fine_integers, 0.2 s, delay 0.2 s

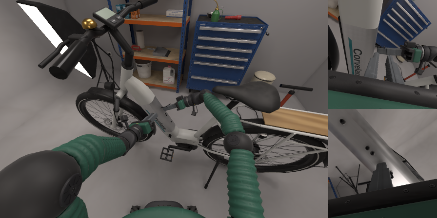R 707 -10 662, 16 83 -54, -84 40 36, 0. L 587 58 725, 86 -43 -27, -28 -85 44, 18. Base. Head 0 44. Camera 116 0 1236, 72 0 -70, 0 -100 0
70720,-973,66216,-10467,20839,10128,0,58730,5804,72475,21390,209,14525,1815,0,0,0,14,7688

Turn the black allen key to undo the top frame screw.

72239,163,69465,-7560,20024,9185,0,58705,5791,72503,21390,198,14528,1815,-3,1,0,-4,7686
